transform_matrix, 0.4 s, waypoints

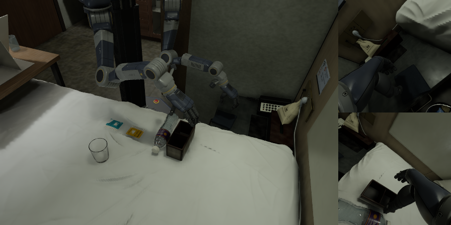R 651 -132 824, 0 0 -100, 86 51 0, 93, tips 15 -7 125, 21 100 125, 4 101 125, -12 101 122, -28 101 104. L 545 295 600, 0 0 -100, -91 -41 0, 50, tips 15 -15 124, 21 -79 126, 4 -79 125, -12 -80 122, -27 -82 109. Base. Camera 1172 -577 1481, -60 43 -68, 57 82 1
right matrix: -0.508 0.862 0.001 0.651 0.862 0.508 0.001 -0.132 0.000 0.001 -1.000 0.824; gripper: 0.093; thumb: 0.015 -0.007 0.125; index: 0.021 0.100 0.125; middle: 0.004 0.101 0.125; ring: -0.012 0.101 0.122; little: -0.028 0.101 0.104
left matrix: 0.413 -0.911 -0.001 0.545 -0.911 -0.413 0.001 0.295 -0.002 0.001 -1.000 0.600; gripper: 0.050; thumb: 0.015 -0.015 0.124; index: 0.021 -0.079 0.126; middle: 0.004 -0.079 0.125; ring: -0.012 -0.080 0.122; little: -0.027 -0.082 0.109
base: 0.000 0.000 0.000

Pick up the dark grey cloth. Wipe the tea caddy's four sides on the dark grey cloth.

right matrix: -0.511 0.860 0.000 0.652 0.860 0.511 0.001 -0.134 0.000 0.001 -1.000 0.757; thumb: 0.015 -0.007 0.124; index: 0.021 0.100 0.126; ring: -0.013 0.101 0.122
left matrix: 0.413 -0.911 -0.002 0.546 -0.911 -0.413 0.002 0.294 -0.002 0.001 -1.000 0.537; gripper: 0.049; thumb: 0.015 -0.014 0.124
